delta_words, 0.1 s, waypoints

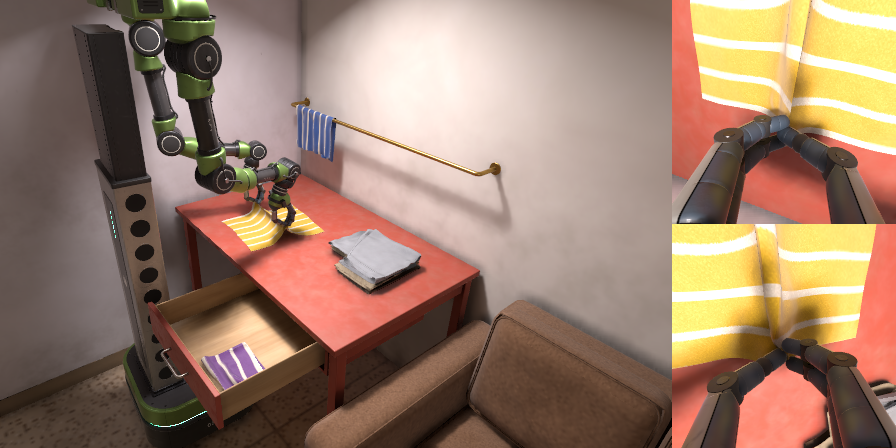R -170 892 1657, 20 96 18, 79 -26 55, 0, tips 0 -6 142, 12 6 144, -12 9 145. L -316 892 1852, 20 96 17, -76 26 -60, 0, tips 0 1 140, 12 -3 143, -12 -3 144. Base. Camera 1747, 2 47 88, 100 -4 0

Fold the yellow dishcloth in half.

R up 30 tipaway 2 tipright 3t500516491i500488494m500485494 L up 30 tipaway 5 tipright 6t500487493i500509495m500512494 B500501500
